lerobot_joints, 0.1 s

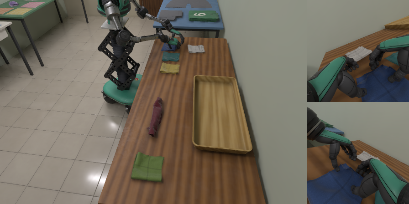R joints 30 41 -51 95 41 -30 31, 522 -84 805, 9 39 -92, 93 29 22, 43, tips 14 18 124, 21 76 125, 4 76 125, -13 76 121, -28 79 109. L joints 30 21 -47 87 18 -38 46, 549 -11 807, 14 -41 -90, -97 14 -21, 68, tips 15 -5 125, 21 -88 125, 4 -89 125, -13 -89 122, -28 -91 109. Torso joints 301. Base. Camera 607 -1836 1680, -13 74 -66, 99 14 -3
{"right_j1.pos": 30.0, "right_j2.pos": 40.7, "right_j3.pos": -50.9, "right_j4.pos": 94.6, "right_j5.pos": 40.8, "right_j6.pos": -30.1, "right_j7.pos": 30.7, "right_grip.pos": 44, "right_thumb_x.pos": 14.5, "right_thumb_y.pos": 18.1, "right_thumb_z.pos": 124.3, "right_index_x.pos": 21.2, "right_index_y.pos": 75.8, "right_index_z.pos": 125.0, "right_middle_x.pos": 4.2, "right_middle_y.pos": 75.8, "right_middle_z.pos": 125.0, "right_ring_x.pos": -13.0, "right_ring_y.pos": 76.3, "right_ring_z.pos": 121.3, "right_little_x.pos": -27.5, "right_little_y.pos": 78.6, "right_little_z.pos": 109.1, "left_j1.pos": 29.6, "left_j2.pos": 20.8, "left_j3.pos": -47.4, "left_j4.pos": 86.8, "left_j5.pos": 18.1, "left_j6.pos": -38.4, "left_j7.pos": 45.7, "left_grip.pos": 71, "left_thumb_x.pos": 14.6, "left_thumb_y.pos": -5.2, "left_thumb_z.pos": 124.7, "left_index_x.pos": 20.9, "left_index_y.pos": -88.4, "left_index_z.pos": 125.4, "left_middle_x.pos": 3.6, "left_middle_y.pos": -88.6, "left_middle_z.pos": 125.4, "left_ring_x.pos": -12.7, "left_ring_y.pos": -88.6, "left_ring_z.pos": 121.7, "left_little_x.pos": -28.1, "left_little_y.pos": -90.6, "left_little_z.pos": 108.8, "t1.pos": 300.6, "forward.pos": 0.0, "left.pos": 0.0, "turn_left.pos": 0.0}

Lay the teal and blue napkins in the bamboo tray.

{"right_j1.pos": 29.4, "right_j2.pos": 39.9, "right_j3.pos": -49.9, "right_j4.pos": 94.3, "right_j5.pos": 39.5, "right_j6.pos": -30.5, "right_j7.pos": 32.4, "right_grip.pos": 51, "right_thumb_x.pos": 15.5, "right_thumb_y.pos": 16.1, "right_thumb_z.pos": 124.3, "right_index_x.pos": 21.2, "right_index_y.pos": 77.7, "right_index_z.pos": 125.0, "right_middle_x.pos": 4.1, "right_middle_y.pos": 77.8, "right_middle_z.pos": 125.0, "right_ring_x.pos": -13.0, "right_ring_y.pos": 78.3, "right_ring_z.pos": 121.3, "right_little_x.pos": -27.6, "right_little_y.pos": 80.6, "right_little_z.pos": 109.1, "left_j1.pos": 29.6, "left_j2.pos": 20.8, "left_j3.pos": -47.4, "left_j4.pos": 86.8, "left_j5.pos": 18.1, "left_j6.pos": -38.4, "left_j7.pos": 45.7, "left_grip.pos": 71, "left_thumb_x.pos": 14.6, "left_thumb_y.pos": -5.2, "left_thumb_z.pos": 124.7, "left_index_x.pos": 20.9, "left_index_y.pos": -88.6, "left_index_z.pos": 125.4, "left_middle_x.pos": 3.6, "left_middle_y.pos": -88.8, "left_middle_z.pos": 125.4, "left_ring_x.pos": -12.7, "left_ring_y.pos": -89.3, "left_ring_z.pos": 121.7, "left_little_x.pos": -28.0, "left_little_y.pos": -90.6, "left_little_z.pos": 108.8, "t1.pos": 300.6, "forward.pos": 0.1, "left.pos": -0.1, "turn_left.pos": 0.0}
